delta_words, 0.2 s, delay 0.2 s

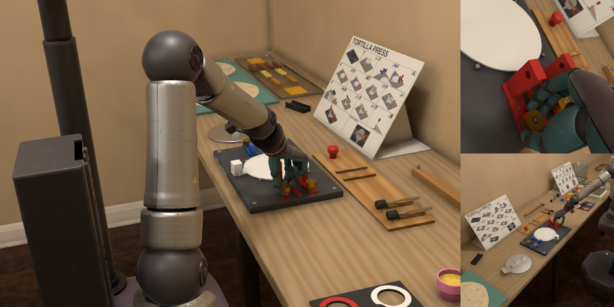R 91 635 1286, 0 100 0, 63 0 78, 23, tips 16 27 125, 24 65 125, 6 65 126, -10 40 66, -21 39 60. Base. Camera 682, -3 39 92, 100 7 0

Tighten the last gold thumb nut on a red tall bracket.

R right 0 cw 17 close 19t502527490i498488496m500489494r500500497l501500497 B500500500
